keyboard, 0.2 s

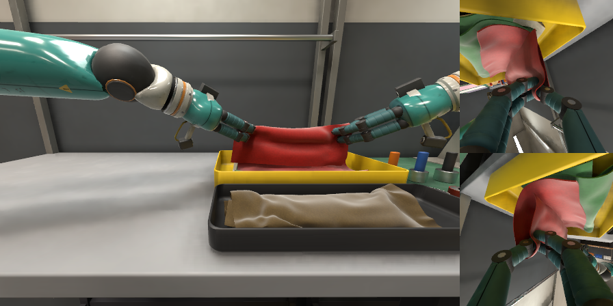R 252 37 364, -69 47 55, -52 21 -83, 0, tips 0 -3 146, 12 3 146, -12 5 147. L 34 29 369, 75 36 55, -44 -35 83, 0, tips 0 4 146, 12 -4 147, -12 -5 147. Base. Head 0 13. Camera 135, 0 22 98, 100 0 0

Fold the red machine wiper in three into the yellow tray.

R> r3 w3 i1 l1 L> r3 w6 i2 e2 j1
